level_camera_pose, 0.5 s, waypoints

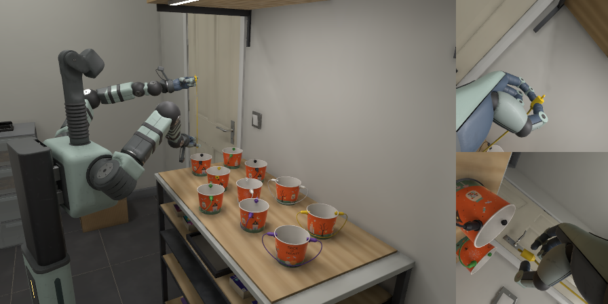R -136 496 1576, 80 30 51, -55 6 83, 14, tips 14 21 90, 14 58 92, 6 37 62, -9 33 55. L -139 178 1571, 88 -18 -44, -45 1 -89, 2, tips 17 -28 90, 17 -46 92, 6 -38 53, -8 -36 47. Base. Camera 677, 1 32 95, 100 -2 0
R466624644580530551445506583014t500500500i500500500m500500500r500500500 L465545643588482456455501411002t500500500i500500500m500500500r500500500 B500500500

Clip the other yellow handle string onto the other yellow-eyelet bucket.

R466624644580530551445506583015 L465544642588482456455501411000t501490496i500511493
